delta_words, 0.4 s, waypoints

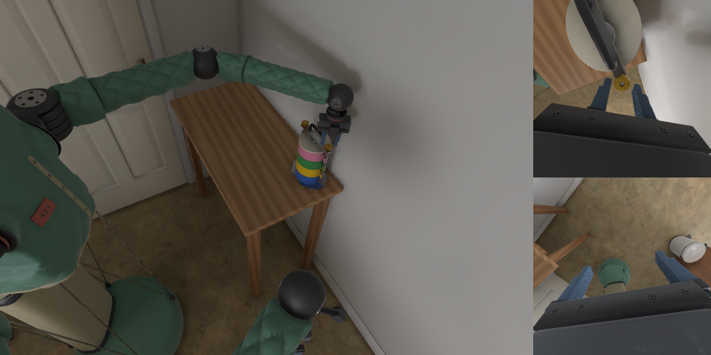R 76 804 204, 0 100 0, 6 0 -100, 110. L 253 856 865, 0 100 0, 99 0 -10, 37. Base. Camera 1129, 1 78 63, 100 -2 0

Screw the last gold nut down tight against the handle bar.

R up 1 L left 1 down 2 near 1 ccw 48 B500500500
